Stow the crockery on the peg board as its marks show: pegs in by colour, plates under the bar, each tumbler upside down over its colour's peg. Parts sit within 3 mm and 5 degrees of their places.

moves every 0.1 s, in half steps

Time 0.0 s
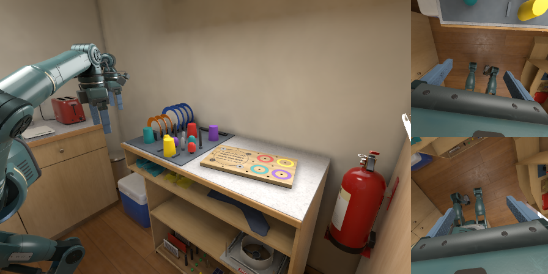C521 R414552406500600500566500425110e409520335 L387558499499600500565501424110e317522482

hold
R500498500 L500498500
R500490500e500490500 L500490500e500490500
R500480500e500478500 L500480500e500478500
R500470500e500468500 L500470500e499468501
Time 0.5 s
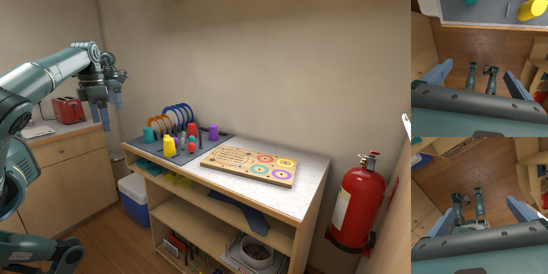C521 R415550406500600500566500425110e409518335 L387556499499600500565501424110e317520482

R500462500e500462500 L500462500e500462500
R500452500e499458501 L500452500e501458499
R500448500e499456501 L500448500e503456497
R500450500e499456501 L500450500e503456497
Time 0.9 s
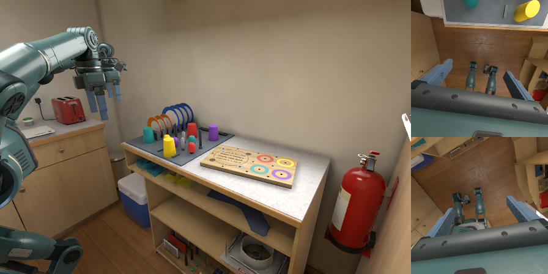C521 R414540406501600501566500425110e409510335 L387546499499600500565501424110e318511482

R500456500e500458500 L500456500e500458500
R500458500e500458500 L500458500e500458500
R500458500e500458500 L500458500e500458500
R500456500e500458500 L500458500e500458500
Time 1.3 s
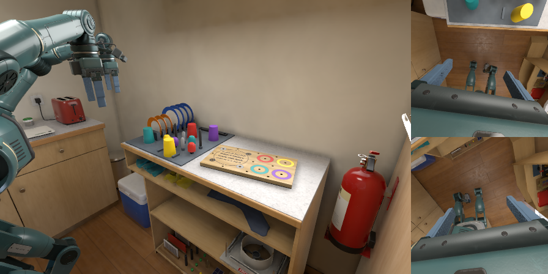C521 R415530406501600501566500425110e409500336 L387536499499600500565501424110e318502482

R500460500e500458500 L500460500e500458500
R500462500e501460499 L500462500e499458501
R500460500e500458500 L500458500e500458500
R500460500e500458500 L500458500e500458500
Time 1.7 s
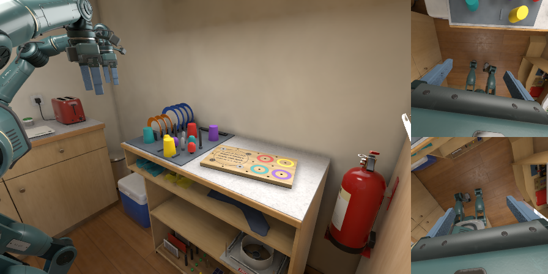C521 R414523406501600500566500425110e409492336 L387529499499600500565501424110e318493482

R500458500e500458500 L500458500e500458500
R500456500e500458500 L500458500e500458500
R500458500e500458500 L500460500e500458500
R500460500e500458500 L500460500e500458500
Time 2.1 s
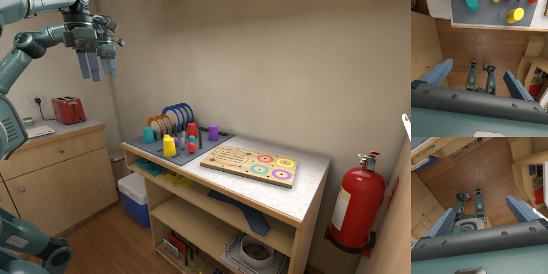C521 R414513406501600501566500425110e409483336 L387519499499600500565501424110e318484482

R500458500e500458500 L500456500e500458500
R500458500e500458500 L500458500e500458500
R500460500e500458500 L500460500e500458500
R500460500e500458500 L500460500e500458500
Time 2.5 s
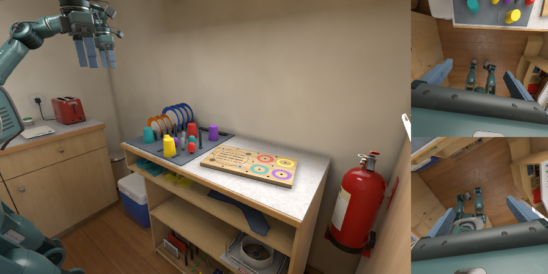C521 R414505406501600501566500425110e409474336 L387511499499600500565501424110e318476482

R500458500e500458500 L500458500e500458500
R500458500e500458500 L500460500e500460500
R500464500e501460499 L500464500e499460501
R500474500e504464496 L500474500e496462504
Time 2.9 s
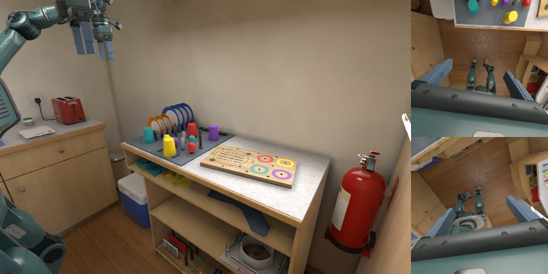C521 R414495406501600500566500425110e409465336 L387501499499600500565501424110e318467482

R500486500e503478497 L500484500e496476504
Le499492501
hold
hold
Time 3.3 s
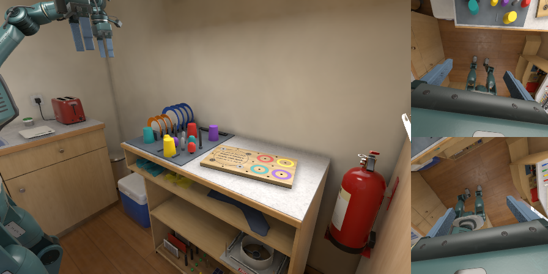C521 R415494406500600500566500425110e409462335 L387500499499600500565501424110e317464482

hold
hold
L500500500 B502499499
B507496497
B513491493
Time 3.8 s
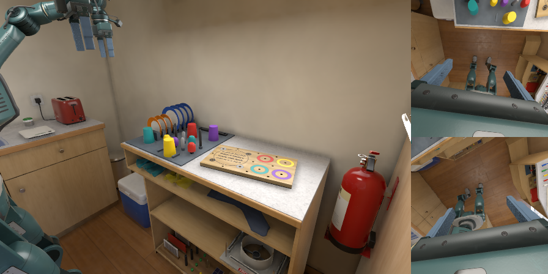C521 R415493406501600501565500424110e410462335 L388499499499600500565500424110e319464483

B519486490
B525482487
B531479484
B535476481
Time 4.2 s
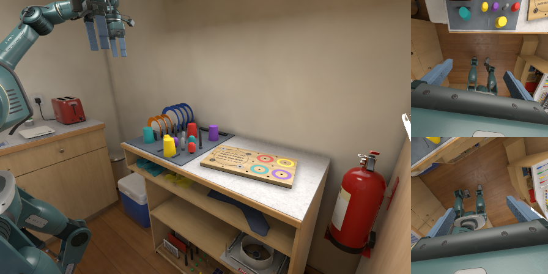C521 R428493403501600501563500422110e420462333 L405499497499600500562500422110e334464483

B540472479
B544468476
B548466474
B551464472
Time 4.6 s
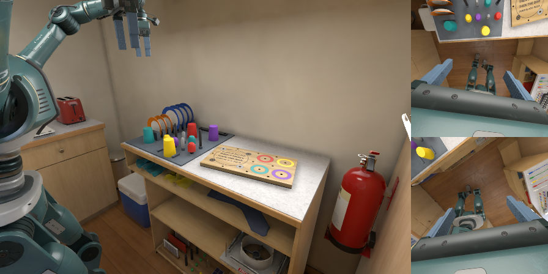C521 R448493398501600500558500418110e439462327 L430500494499600500557500418110e363464484

B554462472
B556460471
B556460470
B557459469
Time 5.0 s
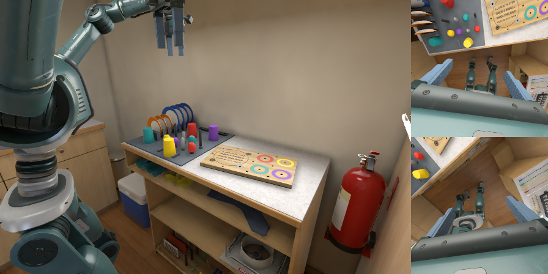C521 R481494388501600500550500413110e462462319 L472500484499600500549501413110e400464481

B557459469
B556460470
B555461471
B553462472
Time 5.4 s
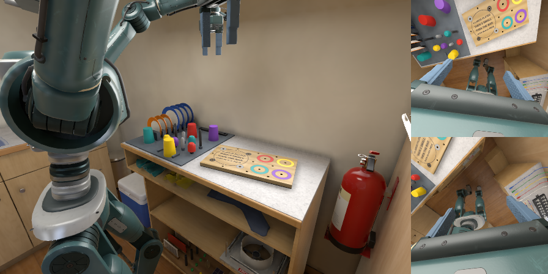C521 R510494375501600500542500409110e484462308 L510500472499600500541501409110e437464475

B550464473
B546467475
B543470477
B539473479
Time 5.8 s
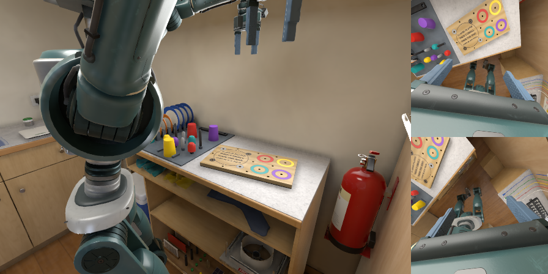C521 R533494362501600500535500406110e502462297 L540500458499600500534501406110e468464467

B534476482
B529480485
B523484488
B518488490
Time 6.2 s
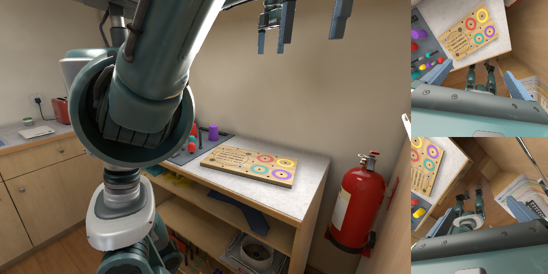C521 R547494353500600500530500405110e513462290 L559500449499600501530501405110e487464461

B512492493
hold
hold
hold
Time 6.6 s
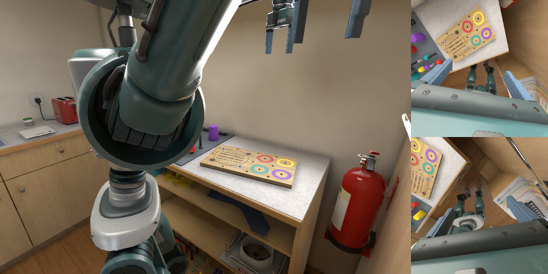C521 R550494350501600500529500404110e516462288 L563500446499600500528501404110e492464460

hold
hold
hold
hold
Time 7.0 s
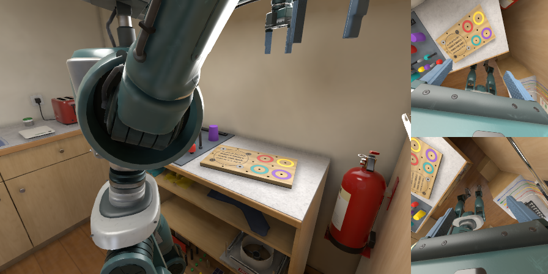C521 R550494351501600500529500404110e516462288 L563500447499600500529501404110e492464460

L501502496496498499500
L503508489487498498500
L506512480482496498500
L509512475476494498500
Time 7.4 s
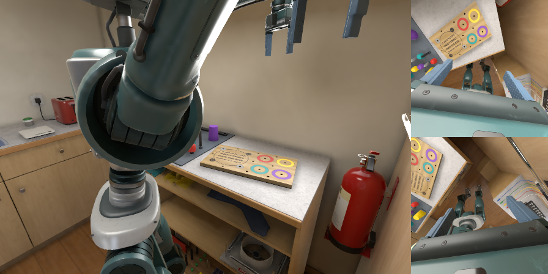C521 R550494351501600500529500404110e516462288 L563501445500600495530495405110e492465462

L509512466469490497500
L509510461460488496500e495514530
L511504454453486498500e494516531
L511498451448482500500e495520538
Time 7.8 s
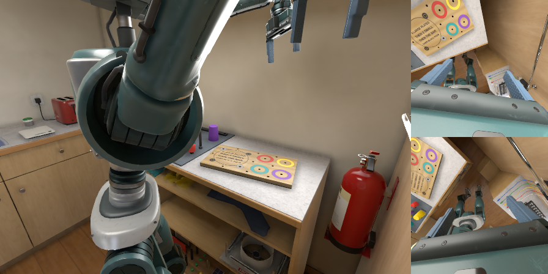C521 R550494351501600500529500404110e516462288 L566503436504594466538467413110e491468468

L511488448442476503500
L512474449436472506500
L511460454430470511500
L512444463423466515500e485536551
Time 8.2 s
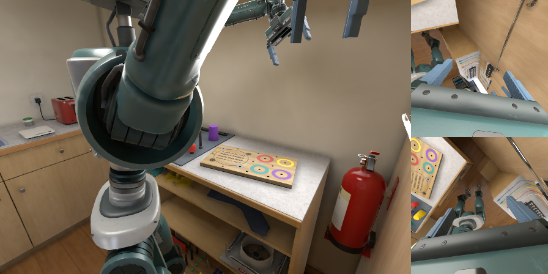C521 R550494351501600500529500404110e516462288 L568498425511570430555437445110e490474478

L513428479416464522500e479538553
L516416499412462529500
L518406522410462536500
L520402547406464543500
